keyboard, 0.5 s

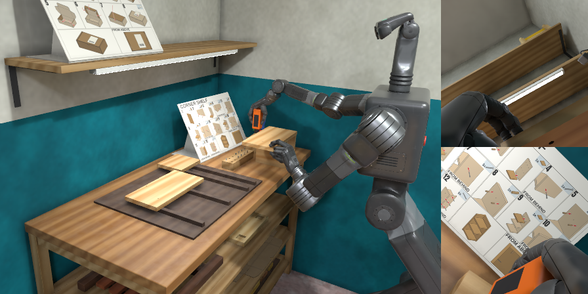R 210 532 1903, 0 100 0, -90 0 44, 36, tips 16 22 124, 21 73 125, 4 73 125, -13 70 122, -28 69 109. L 244 549 1533, -76 -2 65, -1 100 1, 21, tips 14 -28 122, 23 -63 124, 5 -65 124, -10 -42 58, -21 -41 54. Base. Camera 689, 1 34 94, 100 -3 0

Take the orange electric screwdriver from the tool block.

R> a1 r71 s2 x15 thumb -2 -1 0 L> x1
